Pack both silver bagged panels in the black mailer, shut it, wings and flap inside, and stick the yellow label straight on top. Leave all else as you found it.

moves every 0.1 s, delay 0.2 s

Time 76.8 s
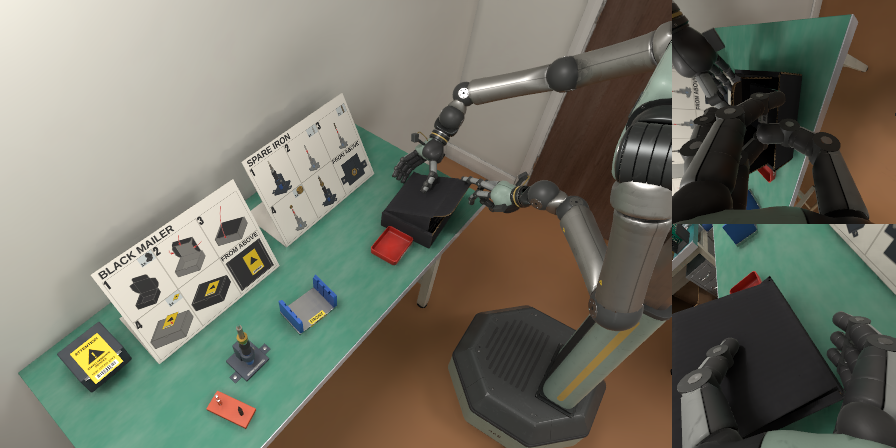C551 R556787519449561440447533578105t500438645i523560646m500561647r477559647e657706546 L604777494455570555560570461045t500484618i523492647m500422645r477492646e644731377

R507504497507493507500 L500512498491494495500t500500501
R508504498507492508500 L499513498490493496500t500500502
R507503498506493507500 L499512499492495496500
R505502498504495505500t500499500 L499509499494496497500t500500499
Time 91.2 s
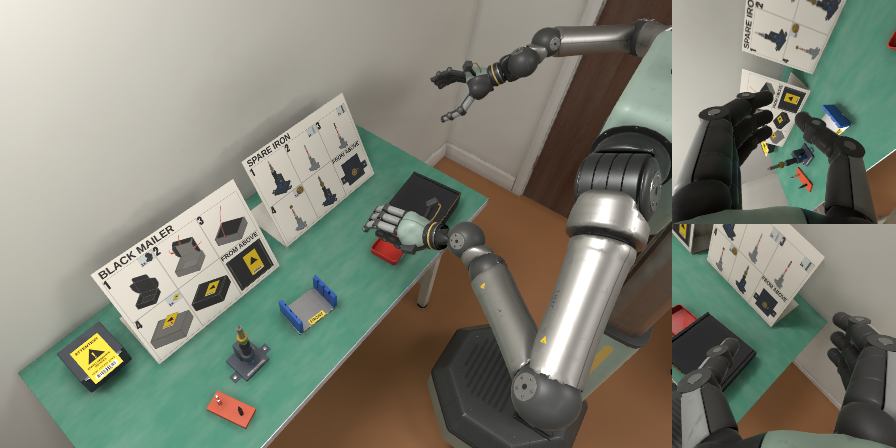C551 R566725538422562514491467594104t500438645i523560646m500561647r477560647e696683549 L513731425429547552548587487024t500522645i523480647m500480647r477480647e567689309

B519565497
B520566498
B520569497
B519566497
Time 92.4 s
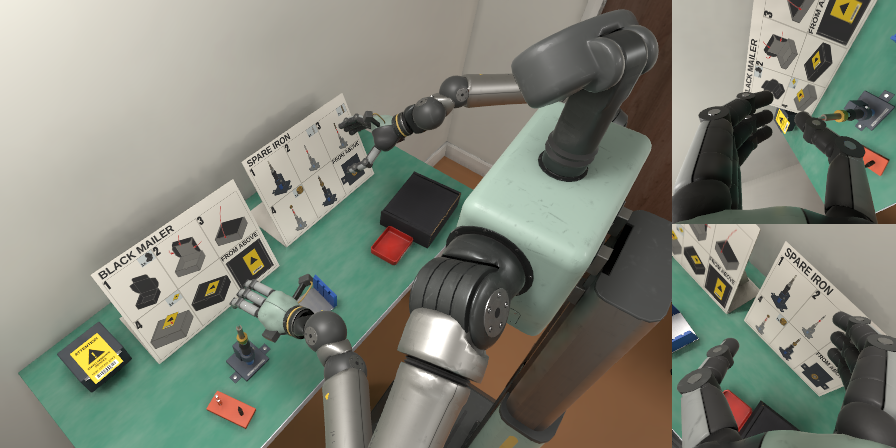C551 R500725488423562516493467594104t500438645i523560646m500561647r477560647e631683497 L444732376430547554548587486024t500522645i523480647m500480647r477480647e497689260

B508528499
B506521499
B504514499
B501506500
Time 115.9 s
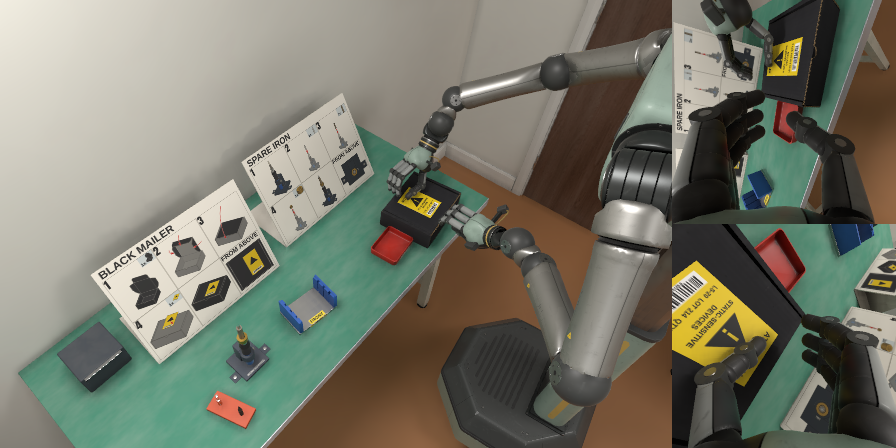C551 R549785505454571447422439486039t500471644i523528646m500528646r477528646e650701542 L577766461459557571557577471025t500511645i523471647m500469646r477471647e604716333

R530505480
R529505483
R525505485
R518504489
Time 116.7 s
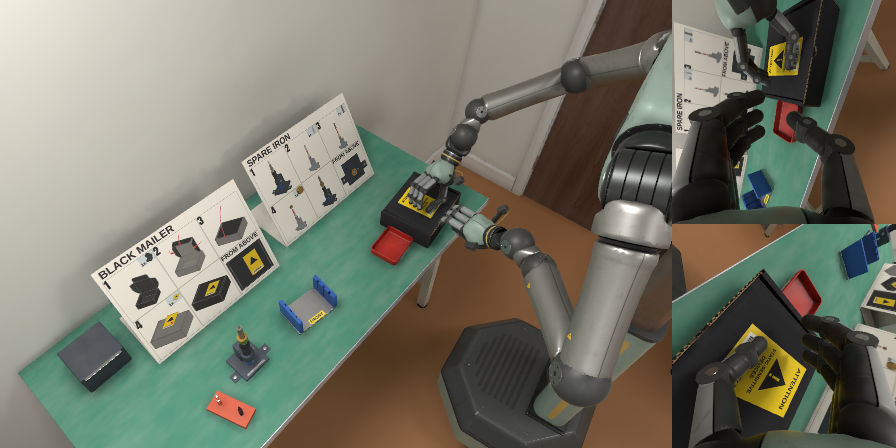C551 R563785495454571447422438486038t500472645i523528646m500528646r477528646e665706545 L577766461459557571557577471025t500511645i523471647m500469646r477471647e605716333

R505496501t500485502i500504500m500503500r500503500
R507488504499501500500t500480501i500507500m500507500r500507500
R510479513499506501500t500478499i500510500m500510500r500510500
R515474520498511501500t500488498i500511500m500511500r500511500
R523475529496518502500t500495499i500512500m500512500r500512500e548490515
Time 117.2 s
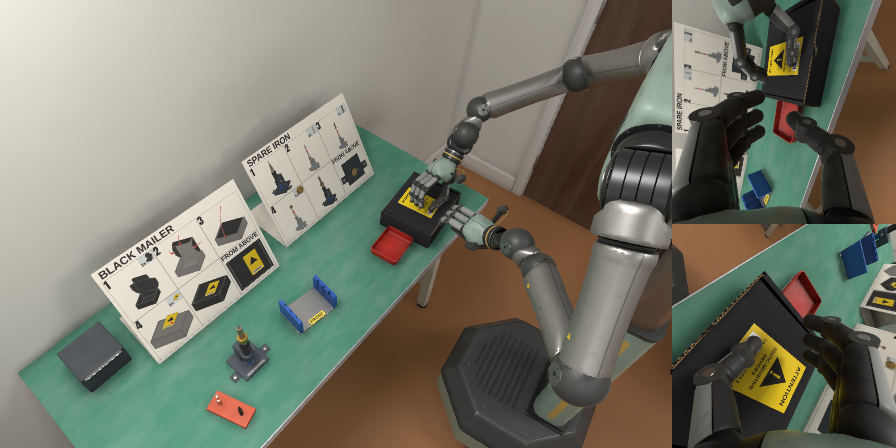C551 R565782496453570447422439488055t500459646i523532646m500532646r477532646e670704548 L577766461459557571557577471025t500511645i523471647m500469646r477471647e605716333

R530479536494524502500t500498500i500512500m500511500r500511500e559489513
R533481539493527503500i500508500m500508500r500508500e562488508
R533482540494528503500e560484505
R532482539494528503500
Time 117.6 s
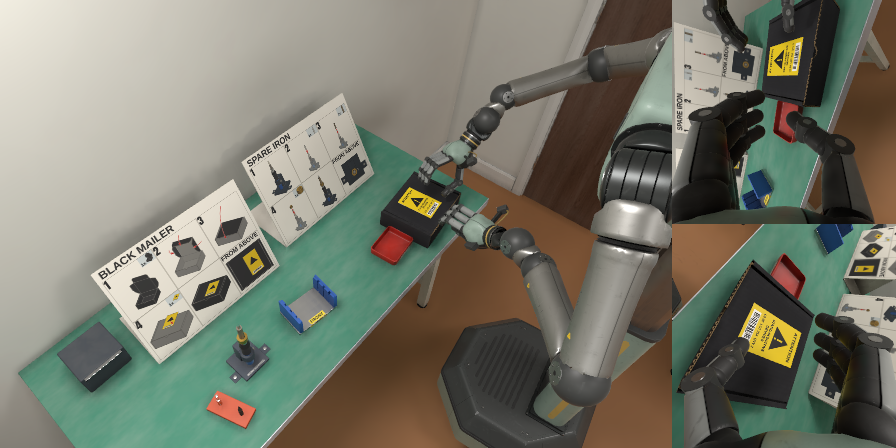C551 R575772510437566460424437515077t500450645i523545646m500545647r477545647e694699554 L577766461459557571557577471025t500511645i523471647m500469646r477471647e605716333

R530483537494527503500
R524486530495522502500
R519489523496517502500
R510494512498510502500
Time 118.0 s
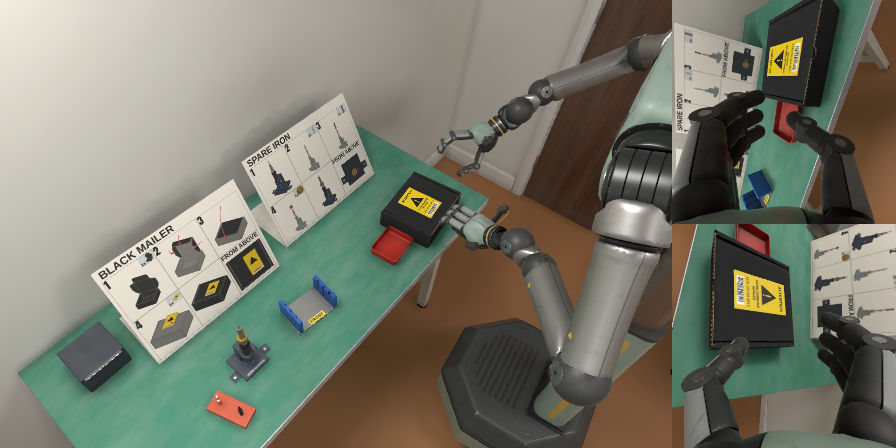C551 R588764527423561483439437549080t500450645i523548646m500548647r477548647e714691555 L577766461459557571557577471025t500511645i523471647m500469646r477471647e604716333

hold
hold
hold
hold
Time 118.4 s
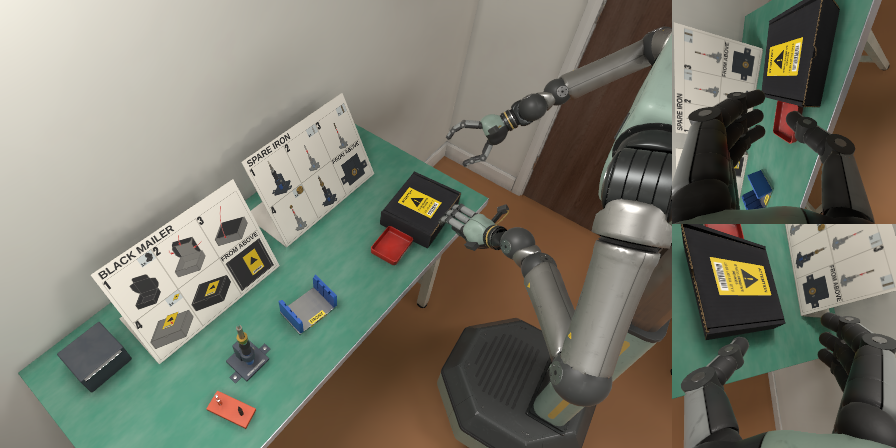C551 R591762532420560491447438558080t500450645i523548646m500548647r477548647e717689554 L577766461458557571557577471025t500511645i523471647m500469646r477471647e604716333

hold
hold
hold
hold
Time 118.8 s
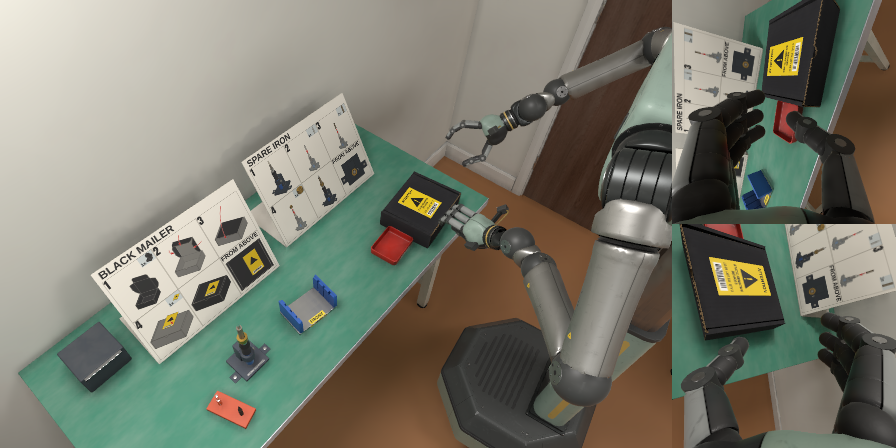C551 R591762532420560491447438558080t500450645i523548646m500548647r477548647e717689554 L577766461458557571557577471025t500511645i523471647m500469646r477471647e604716333

hold
hold
hold
hold
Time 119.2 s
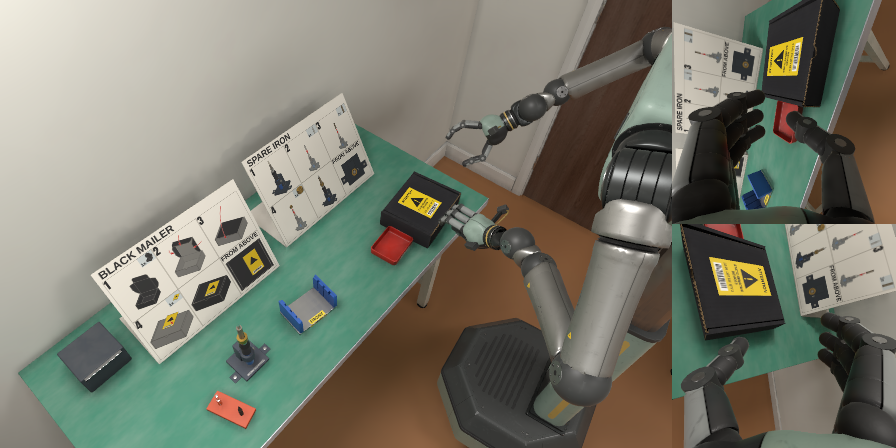C551 R591762532420560491447438558080t500450645i523548646m500548647r477548647e717689554 L577766461459557571557577471025t500511645i523471647m500469646r477471647e605716333

done
